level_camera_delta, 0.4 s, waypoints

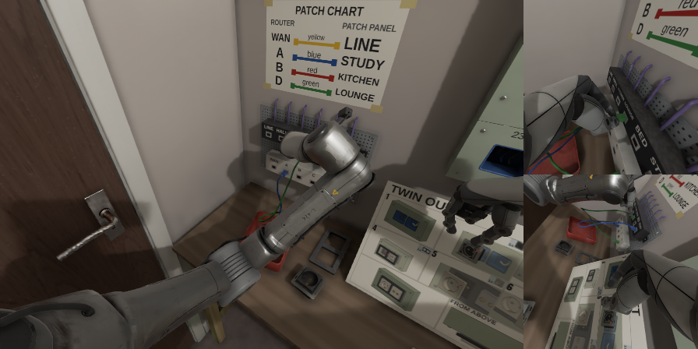R 392 361 292, 10 99 -3, -57 8 82, 11, tips 15 31 134, 16 70 136, 7 47 80, -11 43 71. L 125 347 579, 40 68 62, 84 0 -54, 0, tips 17 -41 134, 18 -58 135, 7 -47 74, -11 -45 65. Base. Head 19 37. Camera 1430, 0 60 80, 100 0 0

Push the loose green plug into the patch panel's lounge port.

R502501502500500500501t500500500i500500500m500500500 L498504498t502482493i504519492m500500500r500500500 B500500500
